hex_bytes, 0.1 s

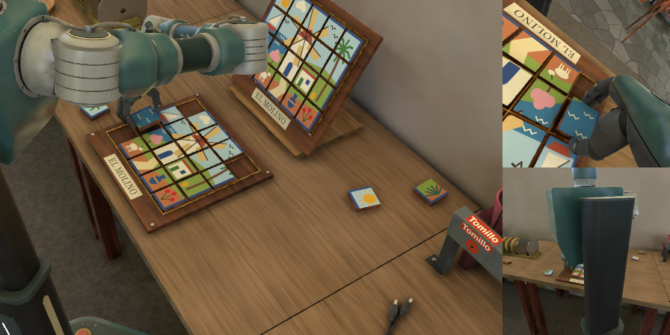R -261 977 1154, 11 99 9, -85 14 -51, 53, tips 16 13 124, 23 81 125, 6 80 125, -10 42 56, -22 42 51. Base. Camera 1848, 0 71 71, 100 -1 0

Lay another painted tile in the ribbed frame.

7FF80280D7FC8007E79B8800800800800800800800800800800800800800800800800800800
